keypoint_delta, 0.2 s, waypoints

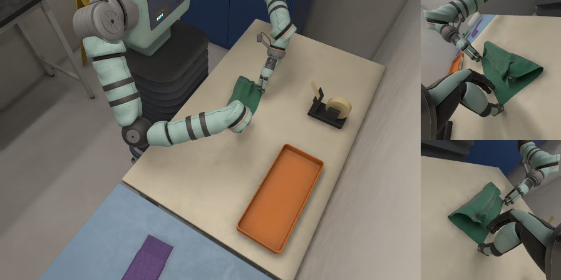R 97 859 588, 0 100 -1, 45 1 89, 34, tips 13 16 104, 18 63 105, 4 63 105. L 192 860 771, 0 100 0, 38 0 92, 34, tips 12 -16 104, 18 -63 105, 3 -63 105. Base. Camera 883, -1 85 52, 100 1 0

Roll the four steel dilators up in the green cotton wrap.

R500509500t500500500i500500500m500500500 L500509500498499495501499503t500500500i500500500m500500500
